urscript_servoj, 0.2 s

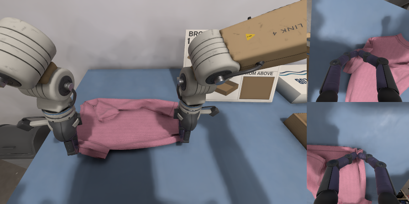R joints 124 4 -119 105 -57 22 8, 365 -99 827, 0 0 -100, -100 -1 0, 0, tips 0 -9 144, 0 7 143. L joints 132 23 -120 127 -68 24 28, 309 241 858, -6 17 -98, 93 36 1, 0, tips 0 8 144, 0 -6 143. Torso joints 372. Base. Head 0 45. Camera 118 1 1243, 70 0 -71, 0 -100 0
servoj([2.1596, 0.0761, -2.0793, 1.8255, -0.9981, 0.3917, 0.1442]) # right
rq_move(255) # right
set_thumb([0.000, -0.009, 0.144]) # right
set_index([0.000, 0.007, 0.143]) # right
servoj([2.3013, 0.3970, -2.0992, 2.2131, -1.1908, 0.4271, 0.4852]) # left
rq_move(255) # left
set_thumb([0.000, 0.008, 0.144]) # left
set_index([0.000, -0.006, 0.143]) # left
set_torso([0.372])
set_base([0.000, 0.000, 0.0000])
set_head([0.0024, 0.7856])

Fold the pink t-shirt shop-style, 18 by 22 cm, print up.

servoj([2.1632, 0.0708, -2.0840, 1.7893, -1.0024, 0.4233, 0.1167]) # right
set_thumb([0.000, 0.016, 0.128]) # right
set_index([0.000, -0.028, 0.119]) # right
servoj([2.3328, 0.4193, -2.0999, 2.1657, -1.2001, 0.4558, 0.3678]) # left
set_thumb([0.000, -0.017, 0.128]) # left
set_index([0.000, 0.028, 0.119]) # left
set_base([0.000, 0.000, 0.0001])
